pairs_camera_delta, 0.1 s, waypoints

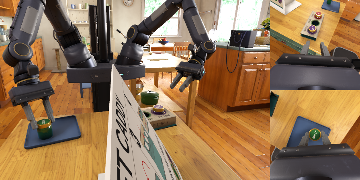R -284 99 569, 35 94 1, -64 24 -73, 42. L 173 -12 753, -63 73 -26, -61 -26 75, 37. Camera 1131, 1 -95 -32

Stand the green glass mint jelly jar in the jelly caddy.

R: position x=+0 y=-28 z=-10 rotation rx=-0.1 ry=+0.1 rz=-0.1 grip=-10 | L: position x=+0 y=+0 z=+0
